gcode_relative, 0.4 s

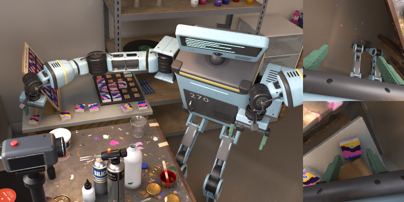R 488 -749 49, -5 -22 -97, 45 -88 17, 57. L 324 218 212, 0 -2 -100, 0 -100 2, 110. Base. Camera 1313 290 1026, -73 -36 -58, -47 88 5

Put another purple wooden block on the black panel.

T1 G91 G1 X0.4 Y0.6 Z-25.5 A0.0 B0.0 C0.0 S32.8
